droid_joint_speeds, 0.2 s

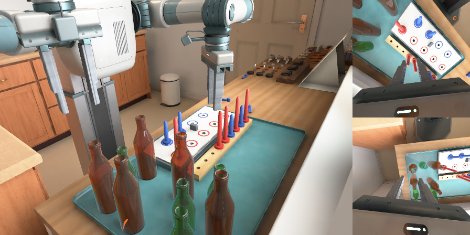R joints 103 66 -79 117 -74 108 -111, 485 -382 313, 0 0 -100, 26 97 0, 50. L joints 93 16 -88 96 -87 92 -49, 581 -5 185, -1 0 -100, -77 64 1, 36. Torso joints 713. Base. Camera 909 -606 498, -55 69 -47, 80 60 -5

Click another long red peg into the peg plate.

[0.00, 0.00, 0.00, 0.01, 0.00, 0.00, 0.01, 0.61, -0.01, -0.03, 0.00, -0.16, -0.01, 0.00, -0.13, 0.72, 0.000, 0.000, 0.000, 0.00]
